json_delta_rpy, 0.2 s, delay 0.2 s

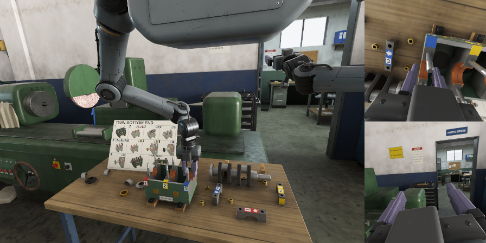R 526 -207 1389, 97 14 21, 12 -99 11, 94. L 257 151 925, 0 0 -100, -1 100 0, 33. Base. Camera -451 -59 1370, 91 30 -28, 30 -95 -5

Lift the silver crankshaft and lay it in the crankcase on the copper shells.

{"left": {"position": {"x": 18.5, "y": -5.0, "z": 39.5}, "rotation": {"roll": -1.1, "pitch": 3.1, "yaw": 1.4}}}
